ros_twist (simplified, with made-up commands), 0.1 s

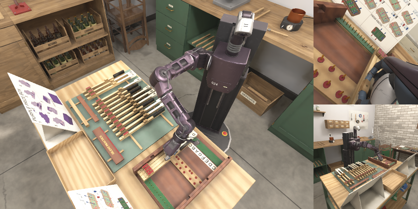R 581 -96 49, 0 -1 -100, 92 -40 1, 11, tips 14 22 91, 15 54 92, 6 37 55, -9 35 48, -18 34 44. Base. Camera 967 8 967, -56 -27 -78, -44 90 0

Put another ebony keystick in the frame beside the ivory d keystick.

twist: {linear: {x: 0.000, y: 0.000, z: 0.000}, angular: {x: 0.00, y: 0.00, z: 0.00}}
gripper: {position: 0.000}
thumb: {thumb_x: 0.000, thumb_y: 0.000, thumb_z: 0.000}
index: {index_x: 0.000, index_y: 0.000, index_z: 0.000}
middle: {middle_x: 0.000, middle_y: 0.000, middle_z: 0.000}
ring: {ring_x: 0.000, ring_y: 0.000, ring_z: 0.000}
little: {little_x: 0.000, little_y: 0.000, little_z: 0.000}
cmd_vel: {linear: {x: 0.000, y: 0.000}, angular: {z: 0.00}}
